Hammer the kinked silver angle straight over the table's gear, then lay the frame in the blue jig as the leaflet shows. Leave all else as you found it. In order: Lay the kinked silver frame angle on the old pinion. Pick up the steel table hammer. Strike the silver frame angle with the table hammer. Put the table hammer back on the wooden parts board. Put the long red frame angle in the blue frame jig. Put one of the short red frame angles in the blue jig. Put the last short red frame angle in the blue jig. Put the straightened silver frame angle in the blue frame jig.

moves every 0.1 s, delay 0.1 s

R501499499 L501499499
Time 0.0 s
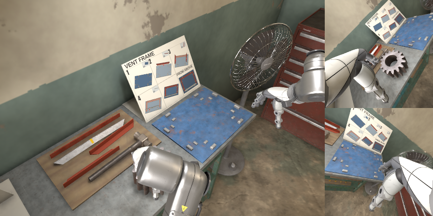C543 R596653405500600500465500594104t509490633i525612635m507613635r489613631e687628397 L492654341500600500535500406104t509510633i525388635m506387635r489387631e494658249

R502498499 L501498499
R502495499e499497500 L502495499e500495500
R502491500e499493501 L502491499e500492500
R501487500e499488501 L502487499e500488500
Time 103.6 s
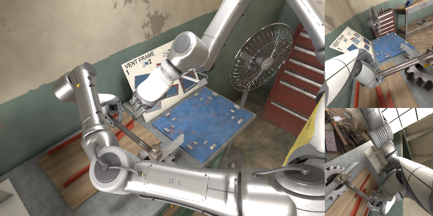C543 R488627378468590529433500425031t513518634i517584636m507547580r489543571e576534432 L456665406519597483434500425006t516465634i517435635m507452567r489453560e474623326

R511567491e467563521 Lt502461481
R504545498 Lt502461481
Lt502461481
R503499500 Lt502461481
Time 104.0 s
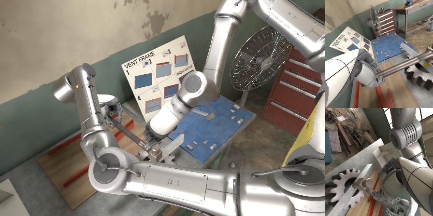C543 R494651372469591528434500425031t513518634i517584636m507547580r489543571e565555439 L455665406519597483434500425006t516465634i517435635m507452567r489453560e474623326

Lt502461481
R502499500 Lt502461481
Lt501461481
Lt501461481
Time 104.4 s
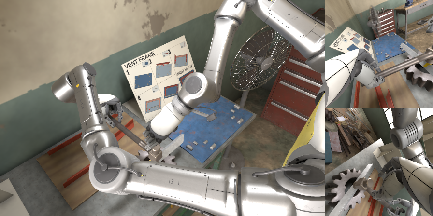C543 R494651372468591528434500425031t513518634i517584636m507547580r489543571e565555440 L456665406519597483434500425006t516465634i517435635m507452567r489453560e474623326

Lt501461481
Lt501461481
Lt501461481
Lt501461481
Lt501461481
Lt501461481
Lt501461481
Lt501461481
Lt501461481
Lt501461481
Lt501461481
Lt501461481
Lt501461481
Lt501461481
Lt501461481
Lt501461481
Lt501461481
Lt501461481
Lt501461481
Lt501461481
Lt501461481
Lt501461481
Lt501461481
Lt501461481
Lt501461481
Lt501461481
Lt501461481
Lt501461481
Lt501461481
Lt501461481
Lt501461481
Lt501461481
Lt501461481
Lt501461481
Lt501461481
Lt501461481
Lt501461481
Lt501461481
Lt501461481
Lt501461481
Lt501461481
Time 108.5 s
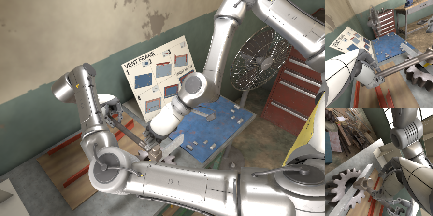C543 R494651372469591528434500425031t513518634i517584636m507547580r489543571e565555440 L456665406519597483434500425006t516465634i517435635m507452567r489453560e474623326

Lt501461481
Lt501461481
Lt501461481
Lt501461481i508539478
Lt501461481
Lt500461481
R502502500t500502500i499497500 Lt500461481
R503510500t501505500i500495500 Lt500461481
R503519499i500494500 Lt500461481
R502523499t501504500i500494500 Lt500461481
R502521500t501504500i500494500 Lt500461481
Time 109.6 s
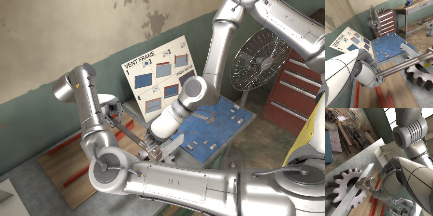C543 R495656372469591528434500425024t514522634i516578636m507547580r489543571e562562441 L456665406519597483434500425006t516465634i517435635m507452567r489453560e474623326

R502512500i500494500 Lt500461481
Rt501504500i500494500 Lt500461481
Rt501504500i500498499 Lt500461481
Rt501504500 Lt500461481
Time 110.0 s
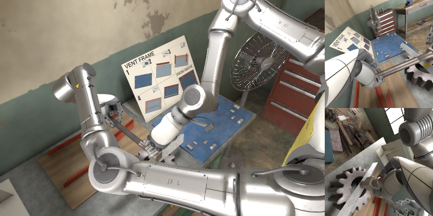C543 R495661372469591528434500425018t515526634i516573636m507547580r489543571e561566442 L456665406519597483434500425006t516465634i517435635m507452567r489453560e474623326

Rt500501500 Lt500461481
Rt501510498i502486497r500500499 Lt500461481
Rt502525492i504471491m500500497r500500497 Lt500461481
Rt504539484i507460482 Lt500461481
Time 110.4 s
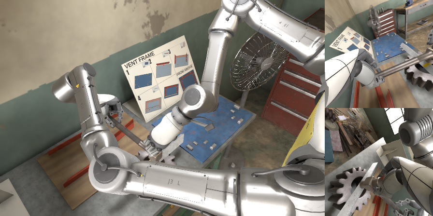C543 R495661372469591528434500425014t515529634i517571635m507547579r489543571e561566442 L456665406519597483434500425006t516465634i517435635m507452567r489453560e474623326

Rt505540483i508461481m500500496r500500497 Lt500461481
Rt505541482i508461480m500500497r500500497 Lt500461481
Rt505540482m500500497r500500497 Lt500461481
R501497501t505540482i508460480m500500497r500500497 Lt500461481
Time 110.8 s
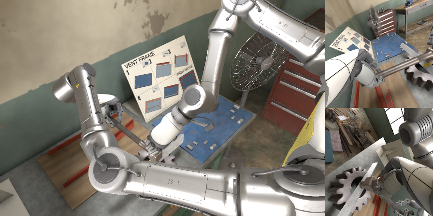C543 R495661372469591528434500425012t515530634i516570635m507547574r489543566e561566442 L456665406519597483434500425006t516465634i517435635m507452567r489453560e474623326

R501491501t505540482m500500497r500501497 Lt500461481
R499480502t505540482m500500497r500501497 Lt500461481
R496463505t504540482m500500497r500501497e513465494 Lt500461481
R490448511t504540482m500501497r500501498e520451489 L503497500t500461481
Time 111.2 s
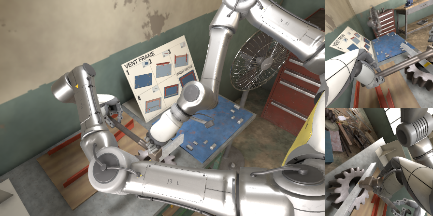C543 R494657372469591528434500425012t515530634i517570635m507547571r489544563e562563442 L455665407519597483434500425006t516465634i517435635m507452567r489453560e474623326

R480432519t504540482e527440482 Lt500461481
R469426529t504540482m500501498r500502499e529436471 L503498500t500461481
R459430539t504540482e523441457 Lt500461481
R452441544t504540482 Lt500461481
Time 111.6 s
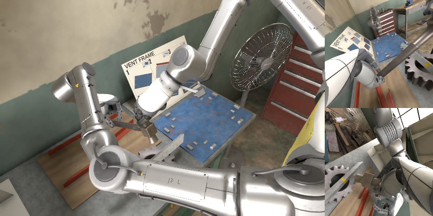C543 R484631381469591527434500425013t515530634i517570635m507548568r489546561e573540435 L455665407519597483434500425006t516465634i517435635m507452567r489453560e474623326

R448454548t504540482 L502498499t500461481
R450465545t504540482e480493446 Lt500461481
R463478534t504540482e478509471 Lt500461481
R479488522t504540482e484512490 Lt500461481
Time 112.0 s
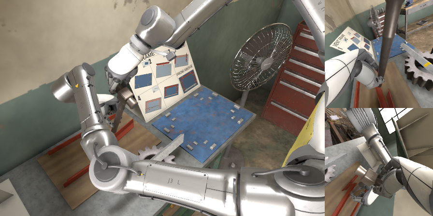C543 R463615399470591527434500425013t515530634i517570635m507548567r489547560e573527411 L455665406519597483434500425006t516465634i517435635m507452567r489453560e475623327

R493492511t504540482e491508498 Lt500461481
Rt504540482e495504499 Lt500461481
Rt504540482 Lt500461481
Rt504540482 Lt500461481
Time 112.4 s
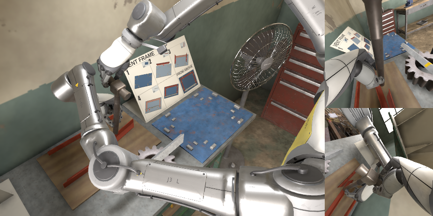C543 R459614403469591527434500425013t515530634i517570635m507548567r489547560e570529409 L455665407519597483434500425006t516465634i517435635m507452567r489453560e474622326

R502498500t502528490i504472489 Lt500461481
Rt501507499i501493499 Lt500461481
R502497502t500499500i501500500 Lt500461481
Ri501501500 Lt500461481
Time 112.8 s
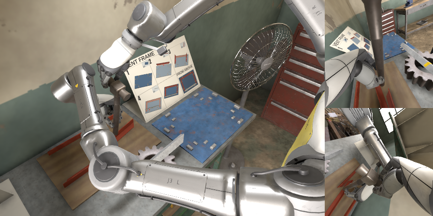C543 R459615403469591528434500425015t515528634i516571636m507548567r489547560e569529410 L455665407520597483434500425006t516465634i517435635m507452567r489453560e474623326

Lt500461481
Rt500500499i500501500 Lt500461481
Rt500497500i500504500m500499505r500498504 Lt500461481
Rt499494500i499507500m500499506r500499506 Lt500461481
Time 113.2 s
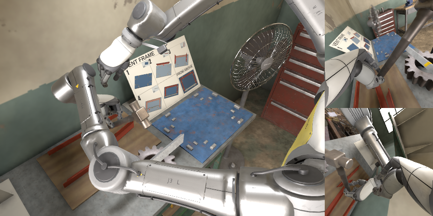C543 R459614403468591528434500425017t515527634i517573636m507548569r489546561e570529409 L455665407519597483434500425006t516465634i517435635m507452567r489453560e474623326

R509504494t499492500i500510500m499500506r500499506 Lt500461481
R530514475t499492500i500509500m499500507r500499506 Lt500461481
R552522456t499495500i500505500m500500506 Lt500461481
R564523446m500500505r500499503 Lt500461481
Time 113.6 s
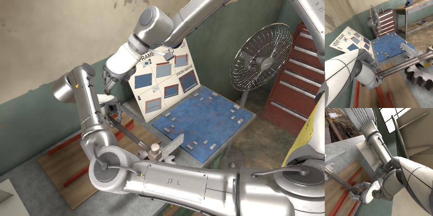C543 R470619393469591528434500425031t513518634i517584636m507547578r489544570e575527418 L455665407520597483434500425006t516465634i517435635m507452567r489453560e474623326

R562525448 Lt500461481
R553533455 Lt500461481
R540546464r500500501 Lt500461481
R523562479e468557525 Lt500461481
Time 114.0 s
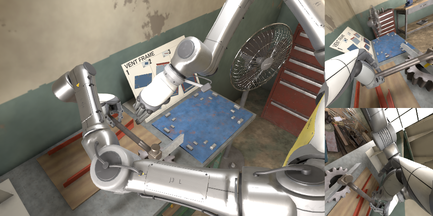C543 R490630376468590529433500425032t513517634i516584636m507547580r489544571e576534432 L456665407519597483434500425006t516465634i517435635m507452567r489453560e474623326

R510565491e467562520 Lt500461481
R504542498e480541512 Lt500461481
Lt500461481
R503499500 Lt500461481
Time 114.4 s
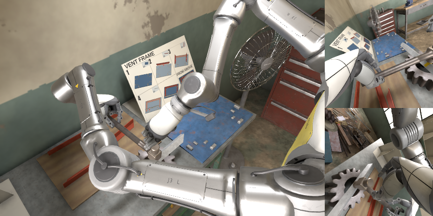C543 R494651372469591528434500425032t513517634i516584636m507547580r489544572e565555439 L455665407519597483434500425006t516465634i517435635m507452567r489453560e474623326

R503498499 Lt500461481
Lt500461481
Ri500499500 Lt500461481
R501506500t501504500i500496500 Lt500461481
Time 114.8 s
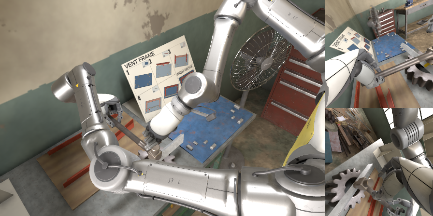C543 R494651372468591528434500425032t513517634i516584636m507547580r489544572e565555439 L455665407519597483434500425006t516465634i517435635m507452567r489453560e474622326

R502515499i500495500 Lt500461481
R503521499t501504500i500495500 Lt500461481
R502523499t501504500i500494500 Lt500461481
R501517500i500494500 Lt500461481
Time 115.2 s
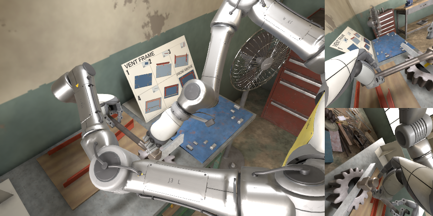C543 R494659372469591528434500425024t514522634i517578636m507547580r489544572e562563441 L455665407519597483434500425006t516465634i517435635m507452567r489453560e474622326

R502507500t501503500i500494500 Lt500461481
Rt501503500i500494500 Lt500461481
Rt501504500i500494499 Lt500461481
Ri500499499 Lt500461481
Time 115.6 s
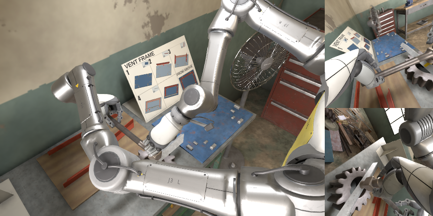C543 R494661372469591528434500425017t515526634i517572636m507547580r489544572e561565442 L455665407519597483434500425006t516465634i517435635m507452567r489453560e474622326

Rt501504500 Lt500461481
Rt500509498i501488497m500500499r500500499 Lt500461481
Rt502524493i504472491m500500496r500500497 Lt500461481
Rt504537485i507460482 Lt500461481
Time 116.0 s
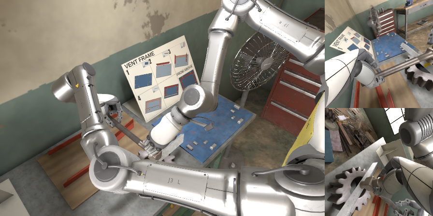C543 R494661372469591528434500425015t515528634i516571635m507547580r489544571e561565442 L455665407519597483434500425006t516465634i517435635m507452567r489453560e474622326

Rt504539483i507460480m500500497r500500497 Lt500461481
R502499500t505540483i508460480m500500497r500500497 Lt500461481
Rt504539483m500500497r500500497 Lt501461481
R501494500t504539483m500500497r500500497 Lt501461481
R500487501t504539483m500500497r500501497 Lt501461481
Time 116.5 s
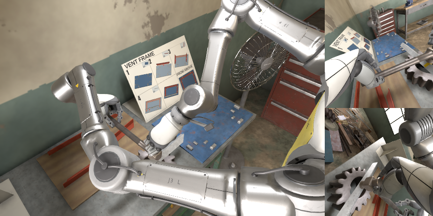C543 R494661372468591528434500425013t515529634i516570635m507547574r489544566e561566442 L455665407519597483434500425006t516465634i517435635m507452567r489453560e474623326

R497471504t504539483m500500497r500501497 Lt501461481
R494455507t504539483m500500497r500501497e517458492 Lt501461481
R486440515t504539483m500500497e524444485 L503497499t501461481
R476430524t504539483m500501498r500501498e529436476 Lt501461481
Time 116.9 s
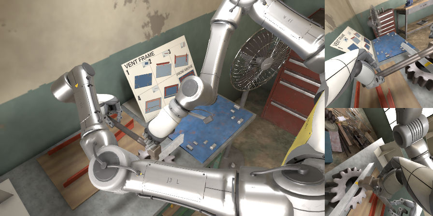C543 R492649374469591527434500425013t515529634i516570635m507548570r489545562e567550439 L455665407519597483434500425006t516465634i517435635m507452567r489453560e474622327

R464429535t504539483m500501498 L503498499t501461481
R454436543t504539483r500501499 Lt501461481
R448448548t504539483 Lt501461481
R446460549t504539483 Lt501461481
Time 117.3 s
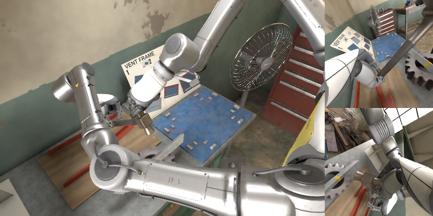C543 R479626385469591527434500425013t515529634i516570635m507549568r489546560e575532427 L455665407519597483434500425006t516465634i517435635m507452567r489453560e475622327

R456472540t504539483e479501456 L502497499t501461481
R471483528t504539483e481511482 Lt501461481
R487490517t504539483e488510497 L503498500t501461481
R498490508t504539483 Lt501461481
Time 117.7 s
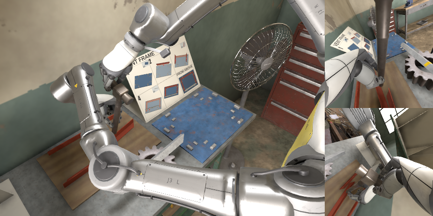C543 R459615402470591527434500425014t515529634i516570635m507549567r489546560e569529409 L454665407520597483434500425006t516465634i517435635m507452567r489453560e475622327

Rt504539483 Lt501461481i507539479
Rt504539483 Lt501461481
R502497498t503535487i507463483 Lt501461481
R501498500t501517495i503482494 Lt501461481
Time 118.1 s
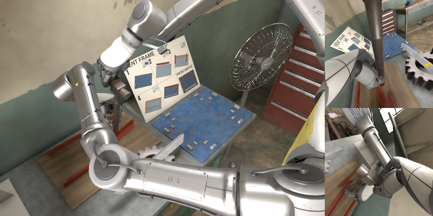C543 R459614403469591528434500425014t515529634i516570635m507549567r489546560e569529409 L455664407519597483434500425006t516465634i518435635m507452567r489453560e475622327

R502496501t500500499i499500500 Lt501461481
R503495501t500500499i500501500 Lt501461481
R504497500t500500499i500501500 Lt501461481
Rt500500501 Lt501461481
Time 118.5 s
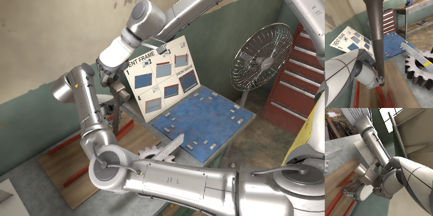C543 R458614403468591528434500425017t515527634i516572636m507549567r489546560e570529409 L455666407520596483434500425006t516465634i518435635m507452567r489453560e475623327

R503500499t500498501i500503500m500499504r500499503 Lt501461481i507539478
Rt499495501i500507500m500499506r500498506 Lt501462481
R503501499t499493500i500509500m500500506r500497507 Lt501462481
R518510486t499492500i500509500m500500507r500499506 Lt501461481
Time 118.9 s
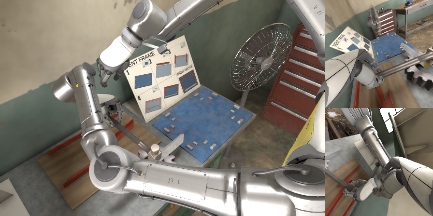C543 R459613403468591528434500425019t514526634i516575635m507547571r489545563e569529409 L455665406519597483434500425006t516465634i517435635m507452567r489453560e474622326

R542519465m500500506r500500505 Lt501461481
R560523450m500499505 Lt501461481
R565523446r500500502 Lt501461481
R558529451 Lt501461481
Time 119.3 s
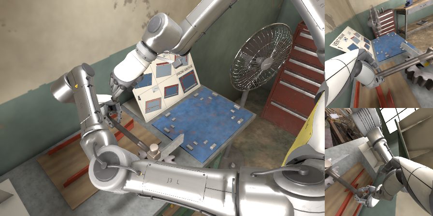C543 R473620390468591528433500425031t513518634i516583635m507547579r489544570e576528421 L455665407519597483434500425006t516465634i517435635m507452567r489453560e475622327

R548538458e486532526 Lt501461481
R531554471e473547522 Lt501461481
R516569485e465565524 Lt501461481
R506556495e473555519 Lt501461481
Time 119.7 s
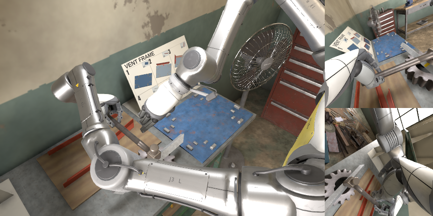C543 R492636373468590529433500425031t513518634i516583635m507547580r489544571e572541435 L455665407519597483434500425006t516465634i517435635m507452567r489453560e475622327

R503525500e488528509 Lt501461481
R503503500e498507503 Lt501461481
Re500502501 Lt501461481
Lt501461481
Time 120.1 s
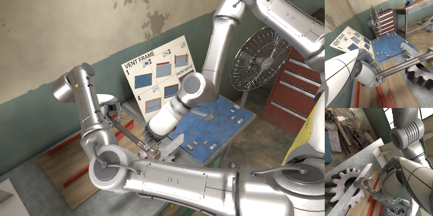C543 R494651372468591528434500425031t513518634i516583635m507547580r489544571e565555439 L455665407519597483434500425006t516465634i517435635m507452567r489453560e474622327

Lt501461481
R500502501t501503500i500497500 Lt501461481
R500510499t501505500i500495500 Lt501461481
R500518498t501505500i500495500 Lt501461481
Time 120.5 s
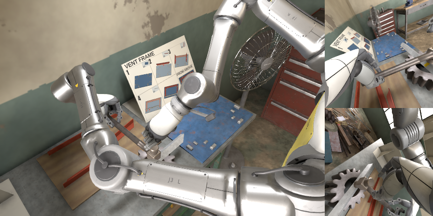C543 R493651372469591528434500425030t513518634i516583636m507547580r489544571e565555439 L455665407519597483434500425006t516465634i517435635m507452567r489453560e475622327

R501522499t501504500i500495500 Lt501461481
R502521500t501504500i500495500 Lt501461481
R502512500t501504500i500495500 Lt501461481
Rt501504500i500495500 Lt501461481
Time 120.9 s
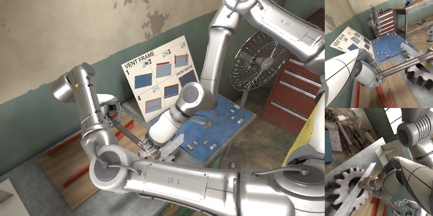C543 R493661372469591528434500425020t514525634i517575636m507547580r489544571e561565441 L455665407519597483434500425006t516465634i517435635m507452567r489453560e475622327

Rt501504500i500495500 Lt501461481
Rt501504500i500494500 Lt501461481
Rt500502499i500497499 Lt501461481
Rt502518495i503481494m500500498r500500498 Lt501461481
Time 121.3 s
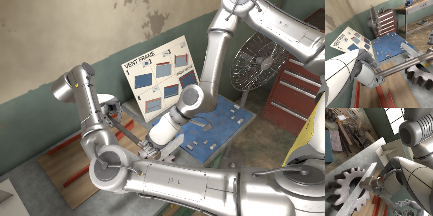C543 R493661371469591528434500425016t515528634i516572636m507547580r489544571e561565441 L455665407519597483434500425006t516465634i517435635m507452567r489453560e475622327

Rt503533488i505468486m500500496r500500497 Lt501462481
R502499500t505541482i507461480r500500497 Lt501462481
Rt504539483m500500497r500500497 Lt501461481
Rt505539483i504460480m500500497r500500497 Lt501461481
